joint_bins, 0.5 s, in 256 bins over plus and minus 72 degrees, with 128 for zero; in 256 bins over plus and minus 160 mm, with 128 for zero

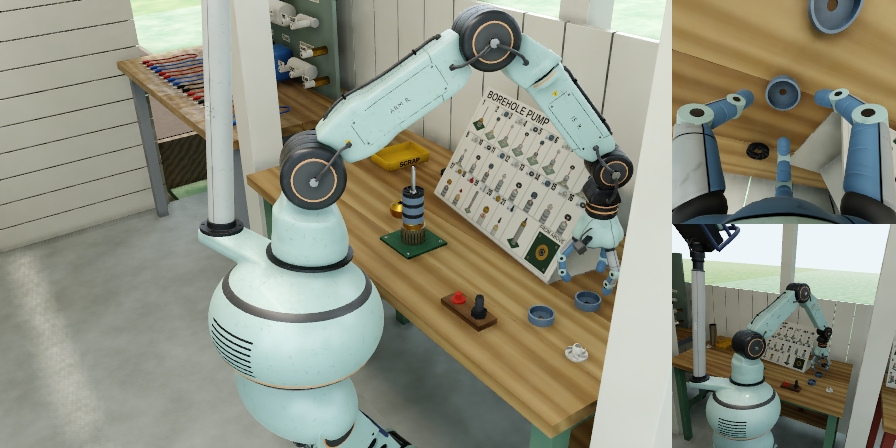R joints 41 44 92 9 38 -112, 392 -361 67, 0 0 -100, 43 90 0, 77, tips 0 -46 147, 41 23 146, -41 23 147. Torso joints 274. Base. Camera -788 -853 880, 60 63 -49, 70 -71 -6

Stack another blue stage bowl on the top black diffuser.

128 137 127 130 121 126 110 128 136 128 122 125 128 134 125 128 128 128 128 128
